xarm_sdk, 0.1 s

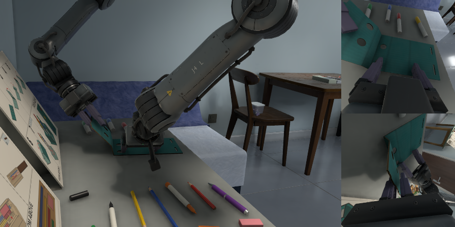R 237 -177 74, -42 64 -64, -71 21 67, 16. L 135 -101 21, -21 -76 -62, -96 27 0, 82. Base. Camera 483 683 362, -48 -84 -26, -88 48 6
right.set_servo_cartesian([237.1, -176.9, 73.5, 133.8, 21.8, -127.6])
right.set_gripper_position(143)
left.set_servo_cartesian([135.2, -101.4, 20.8, -179.7, -51.8, -106.1])
left.set_gripper_position(742)
base.move(0.0, 0.0, 0.0)

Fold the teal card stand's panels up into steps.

right.set_servo_cartesian([246.5, -193.4, 82.4, 132.7, 21.7, -128.0])
left.set_servo_cartesian([132.0, -95.8, 9.1, -179.7, -50.0, -106.0])
left.set_gripper_position(741)
